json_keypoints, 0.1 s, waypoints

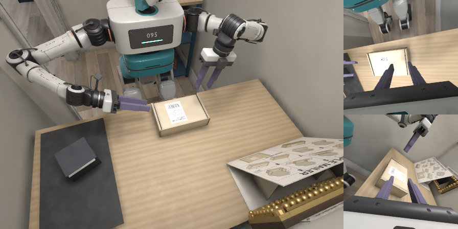R 428 -105 139, 17 92 -35, 87 2 49, 50. L 417 157 179, 3 -20 -98, 1 98 -20, 50. Base. Camera 867 -168 751, -50 21 -84, 31 95 6
{"right": {"points": [407.6, -215.8, 180.9, 397.1, -105.9, 122.3, 458.3, -104.1, 156.6]}, "left": {"points": [412.6, 181.5, 295.9, 417.1, 191.3, 171.4, 416.3, 122.8, 185.6]}, "base": [0.0, 0.0, 0.000]}

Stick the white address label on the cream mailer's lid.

{"right": {"points": [407.8, -215.6, 180.4, 397.3, -105.7, 121.7, 458.6, -103.9, 156.0]}, "left": {"points": [412.7, 187.2, 298.5, 416.8, 196.9, 173.9, 416.1, 128.4, 188.2]}, "base": [-0.3, 0.0, 0.000]}
